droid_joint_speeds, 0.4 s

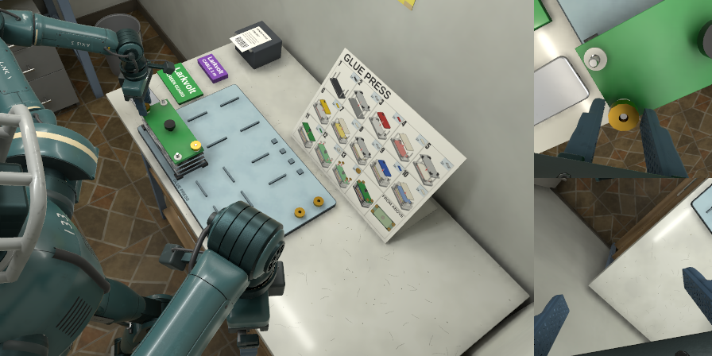R joints 147 22 -115 84 -39 98 -127, 404 -102 437, 0 0 -100, 0 100 0, 110. L joints 57 129 -83 115 -79 64 -25, 160 572 109, 0 0 -100, -18 -98 0, 35. Torso joints 389. Base. Camera 394 -297 1054, 7 54 -84, 100 -8 4

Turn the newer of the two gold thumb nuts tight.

[0.00, 0.00, 0.00, 0.00, 0.00, 0.00, 0.00, 0.00, -0.21, 0.02, 0.07, 0.00, 0.10, -0.13, 2.11, 0.68, 0.001, 0.000, 0.000, 0.000]
